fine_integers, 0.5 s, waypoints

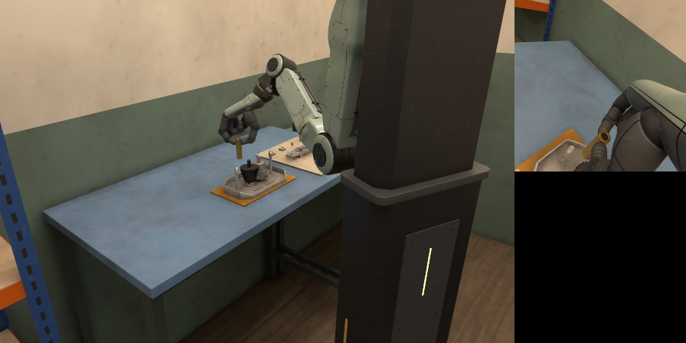R 485 109 148, -9 8 -99, 69 73 0, 4, tips 22 39 128, 24 70 131, 8 54 76, -14 51 67. Base. Camera -642 552 593, 83 -37 -40, -42 -91 -2
48547,10853,14850,-11186,-28082,-672,368,2241,3918,12830,2412,7016,13095,812,5376,7637,-1350,5084,6734,0,0,0

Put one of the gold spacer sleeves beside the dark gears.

47706,11899,13850,-11096,-28037,-753,0,2359,4966,12379,2625,5885,12508,812,5328,7664,-1348,5088,6726,42,-2,-9
